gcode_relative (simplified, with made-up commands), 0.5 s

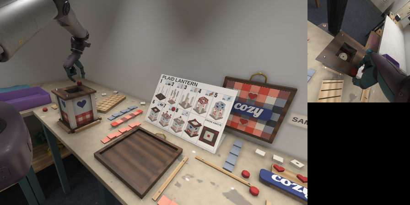R 446 455 237, 26 1 -96, -96 0 -26, 21, tips 15 21 124, 15 72 125, 6 43 74, -10 40 66, -21 39 59. Base. Camera 152 -400 466, 67 62 -41, 69 -72 4

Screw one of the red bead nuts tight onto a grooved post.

G91 G1 X0.6 Y-0.3 Z-19.8 A-0.2 B-0.3 C10.3 S21.4
